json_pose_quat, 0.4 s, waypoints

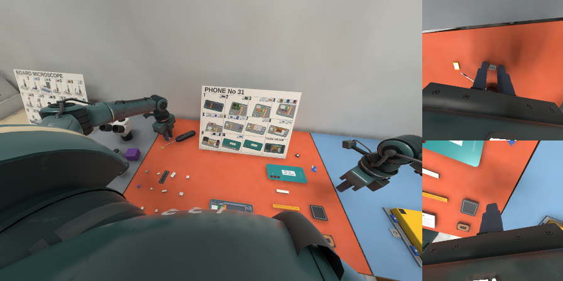R 499 -255 94, 1 0 -100, 80 -60 1, 0. L 462 492 14, 0 1 -100, 100 2 0, 20. Base. Head 28 47. Camera 99 38 559, 60 32 -73, 47 -88 0
{"right": {"position": [0.499, -0.255, 0.094], "rotation": [0.001, 0.895, 0.446, 0.006], "gripper": 0.000}, "left": {"position": [0.462, 0.492, 0.014], "rotation": [0.001, -0.700, -0.714, -0.003], "gripper": 0.020}, "base": [0.000, 0.000, 0.000], "head": [0.494, 0.820]}

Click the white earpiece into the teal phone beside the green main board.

{"right": {"position": [0.498, -0.255, 0.094]}, "left": {"gripper": 0.015}}
